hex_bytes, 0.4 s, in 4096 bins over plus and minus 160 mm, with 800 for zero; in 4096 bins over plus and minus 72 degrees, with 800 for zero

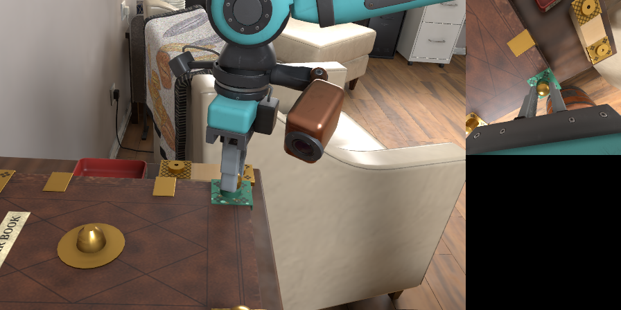R 26 324 479, 0 100 0, 27 0 96, 24. Camera 1184, 4 52 85, 100 -8 0

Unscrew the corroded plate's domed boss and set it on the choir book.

8007FF8007FD7FE7FCA58
